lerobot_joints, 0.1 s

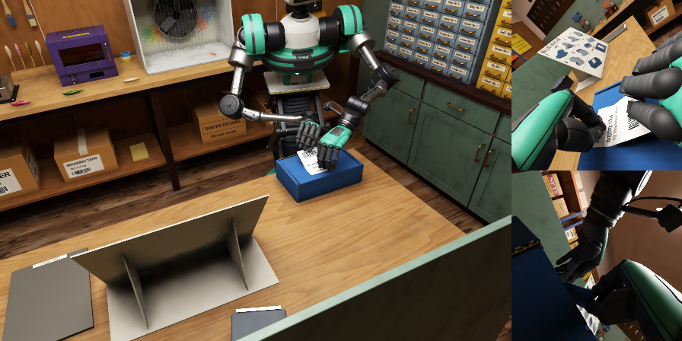R joints 40 25 -69 101 -63 -81 69, 572 -88 905, 80 -46 -39, 51 18 84, 0, tips 19 38 125, 21 52 126, 4 50 125, -12 48 122, -27 50 109. L joints 68 16 -58 69 67 -46 -16, 648 -54 887, 18 -22 -96, -57 77 -28, 0, tips 15 -48 121, 21 -52 126, 5 -48 123, -13 -51 122, -28 -53 109. Torso joints 231. Base. Camera 1606 -360 1584, -81 7 -58, 13 99 -6
{"right_j1.pos": 39.9, "right_j2.pos": 25.2, "right_j3.pos": -68.6, "right_j4.pos": 101.1, "right_j5.pos": -62.8, "right_j6.pos": -81.0, "right_j7.pos": 68.5, "right_grip.pos": 0, "right_thumb_x.pos": 19.0, "right_thumb_y.pos": 38.0, "right_thumb_z.pos": 124.8, "right_index_x.pos": 21.4, "right_index_y.pos": 52.5, "right_index_z.pos": 125.6, "right_middle_x.pos": 4.4, "right_middle_y.pos": 50.3, "right_middle_z.pos": 124.7, "right_ring_x.pos": -12.2, "right_ring_y.pos": 47.8, "right_ring_z.pos": 121.6, "right_little_x.pos": -27.0, "right_little_y.pos": 49.8, "right_little_z.pos": 109.4, "left_j1.pos": 67.8, "left_j2.pos": 15.9, "left_j3.pos": -58.1, "left_j4.pos": 68.6, "left_j5.pos": 66.9, "left_j6.pos": -45.9, "left_j7.pos": -16.3, "left_grip.pos": 0, "left_thumb_x.pos": 14.5, "left_thumb_y.pos": -48.1, "left_thumb_z.pos": 121.5, "left_index_x.pos": 21.1, "left_index_y.pos": -51.8, "left_index_z.pos": 125.7, "left_middle_x.pos": 5.3, "left_middle_y.pos": -48.4, "left_middle_z.pos": 123.4, "left_ring_x.pos": -12.6, "left_ring_y.pos": -50.9, "left_ring_z.pos": 121.8, "left_little_x.pos": -27.8, "left_little_y.pos": -52.6, "left_little_z.pos": 108.9, "t1.pos": 230.7, "forward.pos": 0.0, "left.pos": 0.0, "turn_left.pos": 0.0}

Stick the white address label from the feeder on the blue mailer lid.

{"right_j1.pos": 38.5, "right_j2.pos": 26.7, "right_j3.pos": -68.8, "right_j4.pos": 104.2, "right_j5.pos": -63.5, "right_j6.pos": -82.1, "right_j7.pos": 67.8, "right_grip.pos": 4, "right_thumb_x.pos": 14.8, "right_thumb_y.pos": 35.4, "right_thumb_z.pos": 124.8, "right_index_x.pos": 21.4, "right_index_y.pos": 56.0, "right_index_z.pos": 125.6, "right_middle_x.pos": 4.4, "right_middle_y.pos": 53.9, "right_middle_z.pos": 124.8, "right_ring_x.pos": -12.2, "right_ring_y.pos": 51.4, "right_ring_z.pos": 121.6, "right_little_x.pos": -27.0, "right_little_y.pos": 53.4, "right_little_z.pos": 109.4, "left_j1.pos": 67.5, "left_j2.pos": 15.6, "left_j3.pos": -58.4, "left_j4.pos": 67.5, "left_j5.pos": 67.1, "left_j6.pos": -45.8, "left_j7.pos": -16.9, "left_grip.pos": 0, "left_thumb_x.pos": 19.5, "left_thumb_y.pos": -76.0, "left_thumb_z.pos": 105.1, "left_index_x.pos": 19.2, "left_index_y.pos": -29.8, "left_index_z.pos": 114.7, "left_middle_x.pos": 4.9, "left_middle_y.pos": -40.8, "left_middle_z.pos": 119.8, "left_ring_x.pos": -12.6, "left_ring_y.pos": -50.9, "left_ring_z.pos": 121.8, "left_little_x.pos": -27.9, "left_little_y.pos": -52.5, "left_little_z.pos": 108.9, "t1.pos": 230.3, "forward.pos": 0.0, "left.pos": 0.0, "turn_left.pos": 0.0}
